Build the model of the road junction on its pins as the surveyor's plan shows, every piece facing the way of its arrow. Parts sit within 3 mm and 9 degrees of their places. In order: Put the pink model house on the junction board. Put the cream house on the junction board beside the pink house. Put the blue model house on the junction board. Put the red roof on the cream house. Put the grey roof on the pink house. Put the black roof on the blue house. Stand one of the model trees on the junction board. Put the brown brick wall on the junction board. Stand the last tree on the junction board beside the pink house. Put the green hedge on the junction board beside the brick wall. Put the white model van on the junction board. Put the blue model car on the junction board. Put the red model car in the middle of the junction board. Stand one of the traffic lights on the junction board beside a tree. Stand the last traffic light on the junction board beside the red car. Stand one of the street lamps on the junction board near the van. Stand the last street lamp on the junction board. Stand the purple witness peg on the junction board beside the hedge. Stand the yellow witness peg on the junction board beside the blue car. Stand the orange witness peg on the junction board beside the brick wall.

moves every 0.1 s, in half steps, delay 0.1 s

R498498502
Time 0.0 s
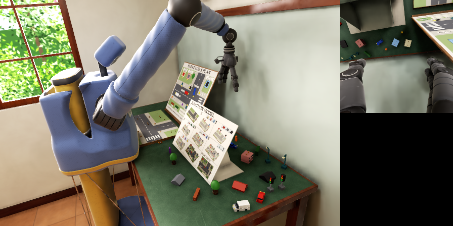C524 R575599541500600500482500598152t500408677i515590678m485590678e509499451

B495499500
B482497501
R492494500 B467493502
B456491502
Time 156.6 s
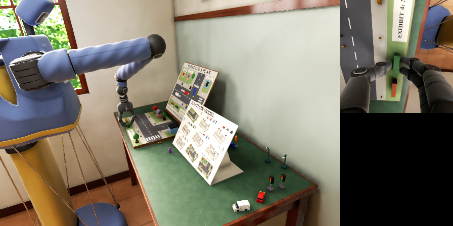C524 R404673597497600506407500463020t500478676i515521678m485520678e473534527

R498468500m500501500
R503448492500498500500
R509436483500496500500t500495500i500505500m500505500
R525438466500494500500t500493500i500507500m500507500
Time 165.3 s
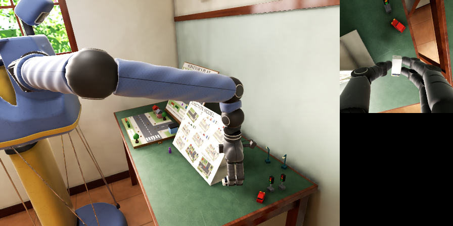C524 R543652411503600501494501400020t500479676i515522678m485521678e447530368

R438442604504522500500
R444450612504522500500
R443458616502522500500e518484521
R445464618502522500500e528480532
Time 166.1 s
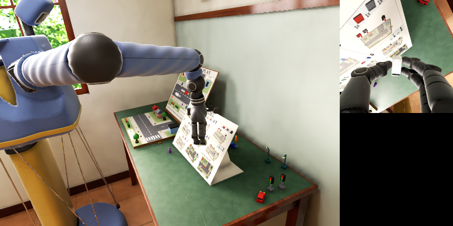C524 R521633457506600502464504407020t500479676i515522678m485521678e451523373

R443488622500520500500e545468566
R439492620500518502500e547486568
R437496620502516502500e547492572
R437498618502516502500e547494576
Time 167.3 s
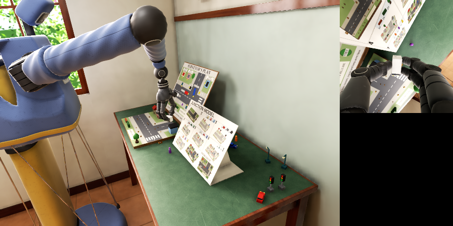C524 R482635530506600500433504426020t500479676i515522678m485521678e479509431

R426520607500514502500e524524616
R426520609502514502500e518524616
R424522607502514502500e511524617
R424524607502514502500
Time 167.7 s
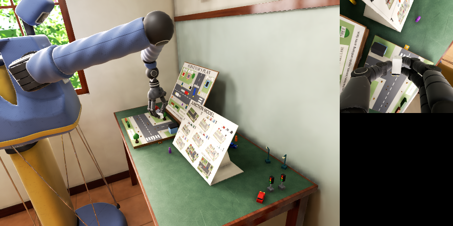C524 R467639552505600499425503434020t500479676i515522678m485521678e484512457

R422524607502514502500
R424524603502514502500
R424526605500514502500e491536618
R426528603500514502500e485534615
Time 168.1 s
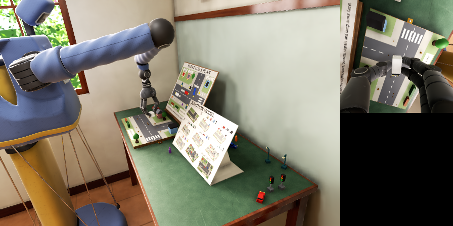C524 R452645575503600499419502442020t500479676i515522678m485521678e485519484

R422530603502514502500e477538617
R422530603502514502500e476542607
R424532603502514502500e468536610
R427538599502514500500e455508617
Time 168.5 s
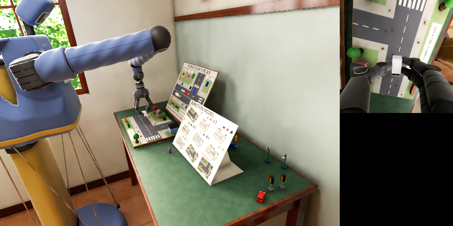C524 R436652596501600499413500451020t500479676i515522678m485521678e480526509

R431542593502512500500e452510611
R440544580502510500500e462530585
R453542563502508500500e471544562
R469534542502506500500e483538537
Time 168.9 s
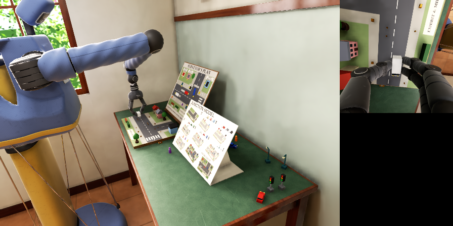C524 R422661616500600498409499459020t500479676i515522678m485521678e470530532

R480524525e488526523
R489512509502502500500
R494502504
R498498500502500500500
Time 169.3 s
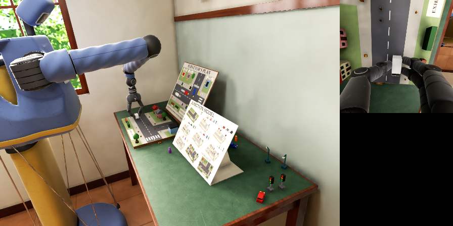C524 R418667622500600499408499462020t500479676i515522678m485521678e467535539

hold
R500498500
R502504498500502500500
R506510496
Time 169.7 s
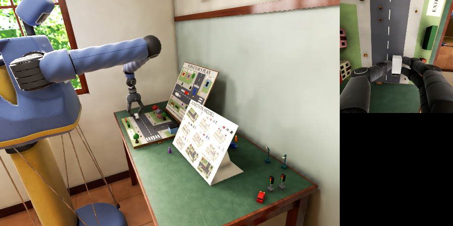C524 R417667622500600500408499462020t500479676i515522678m485521678e467536539

R506510496500502500500
R502506498
R498506500
R496508500
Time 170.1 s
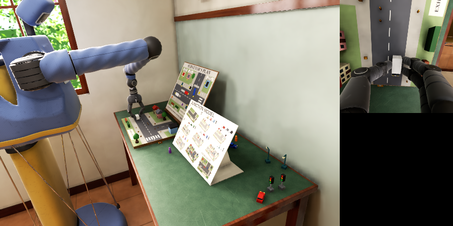C524 R419669622499600500407499463020t500479676i515522678m485521678e468537538

R496508500
R498508502
R498508502
R498508500
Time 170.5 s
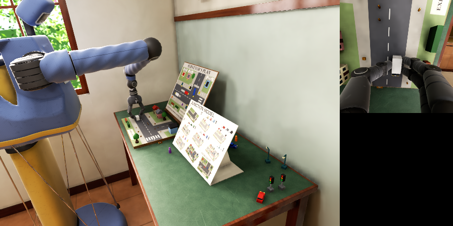C524 R419671622499600500407499463020t500479676i515522678m485521678e468539539

hold
hold
R498498500
hold
hold
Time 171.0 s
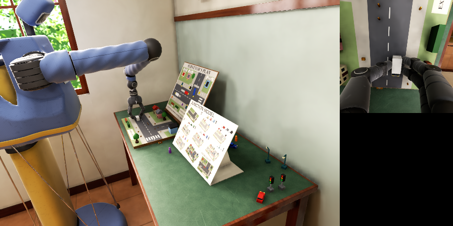C524 R419672622499600500407499463020t500479676i515521678m485521678e468539539

hold
Rt500506498i500495499m500495499
Rt500502499i500498499m500498499
Rt500499500i500501500m500501500
Rt500498500i500502500m500502500
Rt500497500i500503500m500503500
Rt500496500i500504500m500504500
Rt500496500i500502500m500503500
Rt500497500i500502500m500502500
